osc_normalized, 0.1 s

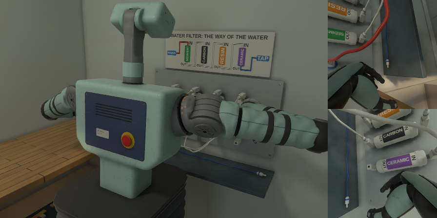R 484 -283 1003, 30 -32 -90, 85 53 9, 27, tips 13 12 104, 12 66 105, 5 37 62. L 444 361 912, 25 45 -86, -79 60 9, 27, tips 13 -12 104, 13 -67 105, 6 -37 62. Camera -618 -493 1433, 82 49 -28, 52 -86 1

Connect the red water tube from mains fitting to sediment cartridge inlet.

[0.052, -0.040, -0.128, -0.022, 0.010, -0.098, 0.33, 0.000, 0.000, 0.000, 0.000, 0.000, 0.000, 0.000, 0.000, 0.000, 0.064, -0.030, -0.065, 0.000, -0.017, 0.086, 0.32, 0.000, 0.000, 0.000, 0.000, 0.000, 0.000, 0.000, 0.000, 0.000]
